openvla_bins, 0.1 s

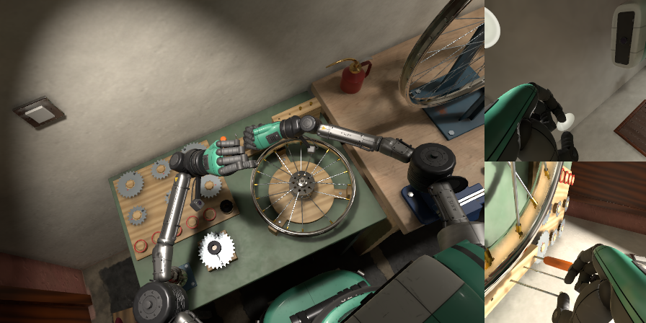R 25 -95 1173, -54 -35 76, -72 67 -20, 6, tips 18 32 106, 18 62 108, 6 44 74, -10 40 66, -21 39 59. L 37 4 774, 99 -9 -14, 14 1 99, 6, tips 18 -32 106, 18 -62 108, 7 -43 74, -10 -40 66, -21 -39 60. Base. Camera 1181, -11 -39 -91

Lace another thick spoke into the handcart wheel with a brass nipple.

125 125 133 128 128 128 16 128 128 128 128 128 128 128 128 128 128 128 128 128 128 128 128 128 128 128 128 128 15 128 128 128 128 128 128 128 128 128 128 128 128 128 128 128 128 128 128
